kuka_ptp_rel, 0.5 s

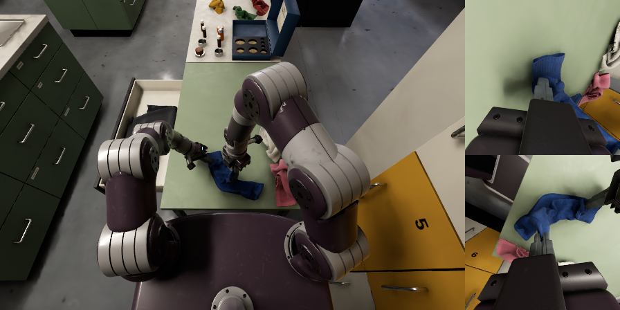R joints -30 33 28 102 0 17 -102, 370 -13 299, 0 0 -100, 74 67 0, 5. L joints 6 65 53 36 54 45 -52, 483 108 145, 1 -58 -82, 0 -82 58, 0. Torso joints 842. Base. Head 0 60. Camera 10 1 1028, 50 0 -87, 0 -100 0

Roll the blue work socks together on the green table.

R: PTP_REL {A1 0.51, A2 1.25, A3 5.25, A4 3.19, A5 -2.30, A6 -9.91, A7 -6.45}
R: GRIP(6.8)
